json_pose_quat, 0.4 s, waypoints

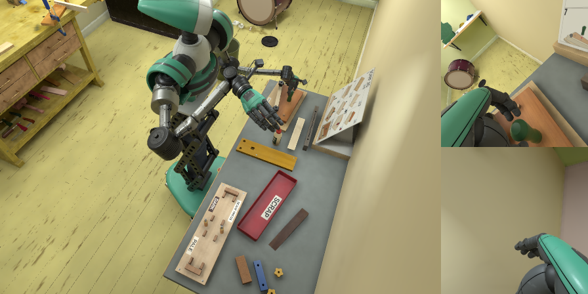R 479 -297 610, 81 -14 -57, 32 -71 63, 96, tips 15 -12 123, 21 106 124, 4 106 125, -13 107 122, -28 104 102. L 415 398 120, 1 -1 -100, -16 -99 1, 39, tips 15 -20 124, 24 -73 125, 6 -74 125, -10 -40 66, -21 -39 60. Base. Camera 593 -984 1375, -25 54 -81, 91 42 0
{"right": {"position": [0.479, -0.297, 0.610], "rotation": [0.232, 0.833, 0.302, 0.402], "gripper": 0.096, "thumb": [0.015, -0.012, 0.123], "index": [0.021, 0.106, 0.124], "middle": [0.004, 0.106, 0.125], "ring": [-0.013, 0.107, 0.122], "little": [-0.028, 0.104, 0.102]}, "left": {"position": [0.415, 0.398, 0.120], "rotation": [0.005, 0.997, -0.082, 0.007], "gripper": 0.039, "thumb": [0.015, -0.020, 0.124], "index": [0.024, -0.073, 0.125], "middle": [0.006, -0.074, 0.125], "ring": [-0.010, -0.040, 0.066], "little": [-0.021, -0.039, 0.060]}, "base": [0.000, 0.000, 0.000]}

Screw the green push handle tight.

{"right": {"rotation": [0.228, 0.833, 0.304, 0.402]}, "left": {"position": [0.415, 0.396, 0.120], "rotation": [-0.001, 0.986, 0.166, 0.001], "middle": [0.006, -0.074, 0.126], "ring": [-0.010, -0.041, 0.065]}, "base": [0.000, 0.001, 0.000]}
